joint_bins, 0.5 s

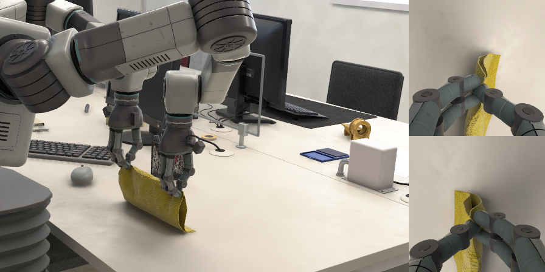R joints -40 131 37 118 -78 60 53, 452 -221 104, 0 0 -100, -100 -3 0, 0, tips 0 -6 146, 12 4 147, -12 4 147. L joints 119 18 -114 100 -77 69 77, 462 -14 117, 0 -1 -100, 100 2 0, 0, tips 0 5 146, 12 -5 147, -12 -3 147. Torso joints 174. Camera -518 -1330 603, 67 70 -24, 73 -68 5

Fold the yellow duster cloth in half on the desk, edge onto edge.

130 129 130 124 133 131 124 0 128 128 128 128 128 128 128 128 128 129 129 130 123 131 132 122 0 128 128 128 128 128 128 128 128 128 128
